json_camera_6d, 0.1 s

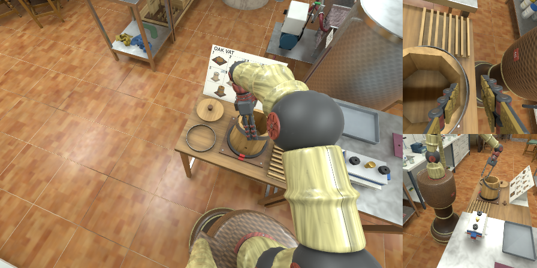R 228 -7 821, 32 78 54, -33 63 -71, 40. Base. Camera 1758, 0 -44 -90
{"arm": {"position": [0.228, -0.007, 0.821], "rotation": [0.890, -0.044, -0.453, -0.328, 0.628, -0.706], "gripper": 0.040}, "base": [0.000, 0.000, 0.000]}

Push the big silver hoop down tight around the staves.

{"arm": {"position": [0.229, -0.006, 0.821], "rotation": [0.919, 0.078, -0.387, -0.329, 0.691, -0.643], "gripper": 0.040}, "base": [0.000, 0.000, 0.000]}
